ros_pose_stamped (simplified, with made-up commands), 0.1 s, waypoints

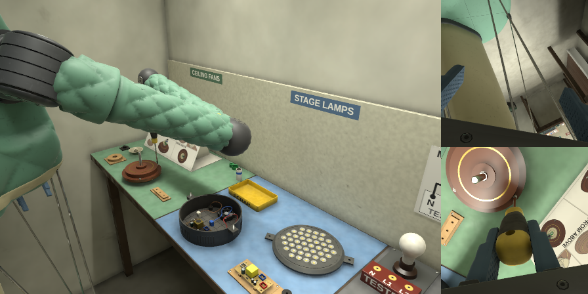R 651 -3 212, -1 3 -100, 88 47 0, 31. L 244 278 -8, -16 -65 -74, 51 -70 50, 110. Base. Camera -295 -895 679, 79 46 -41, 50 -87 -2
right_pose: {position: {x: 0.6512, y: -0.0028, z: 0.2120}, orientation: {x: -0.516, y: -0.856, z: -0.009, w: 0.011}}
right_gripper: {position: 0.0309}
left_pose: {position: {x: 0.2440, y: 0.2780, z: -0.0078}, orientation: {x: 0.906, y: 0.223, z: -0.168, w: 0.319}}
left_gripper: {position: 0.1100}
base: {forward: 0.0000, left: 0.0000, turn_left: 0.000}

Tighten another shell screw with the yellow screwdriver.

right_pose: {position: {x: 0.6515, y: -0.0023, z: 0.2219}, orientation: {x: -0.287, y: -0.958, z: -0.005, w: 0.013}}
right_gripper: {position: 0.0218}
left_pose: {position: {x: 0.2435, y: 0.2787, z: -0.0074}, orientation: {x: 0.906, y: 0.223, z: -0.168, w: 0.319}}
base: {forward: 0.0002, left: 0.0004, turn_left: 0.000}
